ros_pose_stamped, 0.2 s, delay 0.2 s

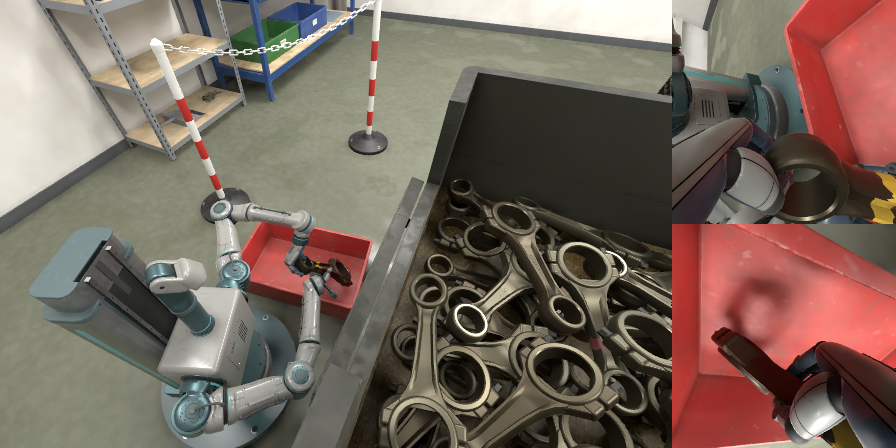R 385 409 177, 45 87 -18, -47 6 -88, 23, tips 17 43 116, 20 82 123, 6 81 126, -12 88 119, -29 74 108. L 279 324 292, 41 -34 -84, 88 38 28, 0, tips 21 -52 112, 20 -59 121, 3 -55 126, -12 -47 117, -27 -50 106. Camera 473 -321 1357, -5 65 -76, 100 5 -2
right_pose: {position: {x: 0.3854, y: 0.4087, z: 0.1775}, orientation: {x: -0.686, y: 0.345, z: -0.006, w: 0.641}}
right_gripper: {position: 0.0233}
right_thumb: {thumb_x: 0.0168, thumb_y: 0.0432, thumb_z: 0.1164}
right_index: {index_x: 0.0197, index_y: 0.0818, index_z: 0.1229}
right_middle: {middle_x: 0.0062, middle_y: 0.0811, middle_z: 0.1261}
right_ring: {ring_x: -0.0120, ring_y: 0.0876, ring_z: 0.1194}
right_little: {little_x: -0.0293, little_y: 0.0740, little_z: 0.1077}
left_pose: {position: {x: 0.2785, y: 0.3243, z: 0.2925}, orientation: {x: 0.558, y: 0.782, z: -0.021, w: 0.278}}
left_gripper: {position: 0.0000}
left_thumb: {thumb_x: 0.0206, thumb_y: -0.0520, thumb_z: 0.1124}
left_index: {index_x: 0.0202, index_y: -0.0593, index_z: 0.1209}
left_middle: {middle_x: 0.0030, middle_y: -0.0554, middle_z: 0.1263}
left_ring: {ring_x: -0.0119, ring_y: -0.0467, ring_z: 0.1170}
left_little: {little_x: -0.0273, little_y: -0.0505, little_z: 0.1062}

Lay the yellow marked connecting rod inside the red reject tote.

right_pose: {position: {x: 0.3871, y: 0.4178, z: 0.1585}, orientation: {x: -0.671, y: 0.344, z: 0.005, w: 0.657}}
right_gripper: {position: 0.0064}
right_thumb: {thumb_x: 0.0189, thumb_y: 0.0586, thumb_z: 0.1066}
right_index: {index_x: 0.0200, index_y: 0.0518, index_z: 0.1178}
right_middle: {middle_x: 0.0047, middle_y: 0.0501, middle_z: 0.1168}
right_ring: {ring_x: -0.0121, ring_y: 0.0809, ring_z: 0.1194}
right_little: {little_x: -0.0271, little_y: 0.0696, little_z: 0.1079}
left_pose: {position: {x: 0.2792, y: 0.3280, z: 0.2666}, orientation: {x: 0.550, y: 0.787, z: -0.012, w: 0.279}}
left_thumb: {thumb_x: 0.0206, thumb_y: -0.0678, thumb_z: 0.1026}
left_index: {index_x: 0.0200, index_y: -0.0447, index_z: 0.1154}
left_middle: {middle_x: 0.0059, middle_y: -0.0334, middle_z: 0.1143}
left_ring: {ring_x: -0.0112, ring_y: -0.0470, ring_z: 0.1175}
left_little: {little_x: -0.0273, little_y: -0.0509, little_z: 0.1063}
